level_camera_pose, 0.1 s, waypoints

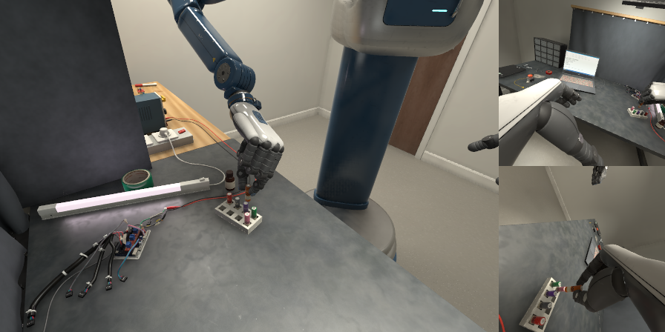R 2 391 495, -28 87 -40, 74 -7 -66, 1, tips 21 49 176, 23 79 178, 9 64 89, -15 60 79, -31 60 72. L 511 289 450, -70 68 22, 35 5 94, 136, tips 21 15 175, 30 -148 177, 6 -149 178, -18 -150 173, -40 -147 146. Camera 515, 0 56 83, 100 -1 0
R501598374472587460574493434001t500500500i500500500m500500500r500500500l500500500 L628572362430568522535505594136t500500500i500500500m500500500r500500500l500500500

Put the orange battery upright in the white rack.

R486601381471587460573493432000t501510497i501491497m500499500l501500500
